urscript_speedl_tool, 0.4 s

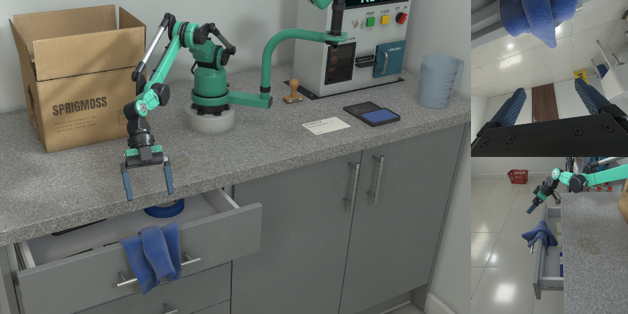R -164 669 1046, 22 76 -62, 94 0 34, 76. Camera 761, 1 49 87, 100 -2 0

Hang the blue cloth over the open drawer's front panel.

speedl(in_tool([-0.003, -0.007, -0.075, 0.00, 0.00, 0.00]), a=5)
rq_move(1)
